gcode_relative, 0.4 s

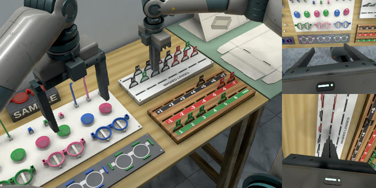R 699 -161 40, 0 0 -100, -99 11 0, 2. L 511 247 263, 0 0 -100, 0 -100 0, 128. Base. Camera 49 437 771, 56 -45 -70, -66 -75 -5

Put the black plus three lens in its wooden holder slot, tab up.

T1 G91 G1 X-35.5 Y4.8 Z53.6 A0.0 B0.0 C0.0 S0.1
